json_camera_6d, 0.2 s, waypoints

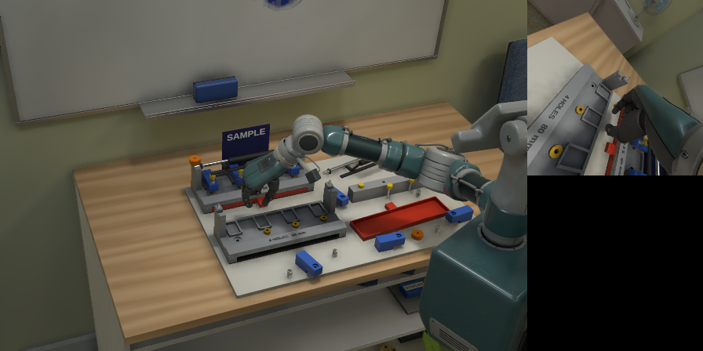R -15 64 1767, -10 66 74, -95 16 -27, 12, tips 15 28 125, 15 66 125, 6 43 70, -10 41 63, -21 39 56. Camera 1197, 4 -80 -60
{"arm": {"position": [-0.015, 0.064, 1.767], "rotation": [0.292, 0.733, -0.614, -0.951, 0.157, -0.266], "gripper": 0.012, "thumb": [0.015, 0.028, 0.125], "index": [0.015, 0.066, 0.125], "middle": [0.006, 0.043, 0.070], "ring": [-0.010, 0.041, 0.063], "little": [-0.021, 0.039, 0.056]}}

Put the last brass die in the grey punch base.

{"arm": {"position": [-0.064, 0.059, 1.777], "rotation": [0.247, 0.780, -0.575, -0.963, 0.131, -0.236], "gripper": 0.012, "thumb": [0.015, 0.027, 0.125], "index": [0.015, 0.065, 0.125], "middle": [0.006, 0.043, 0.074], "ring": [-0.010, 0.041, 0.065], "little": [-0.021, 0.039, 0.059]}}
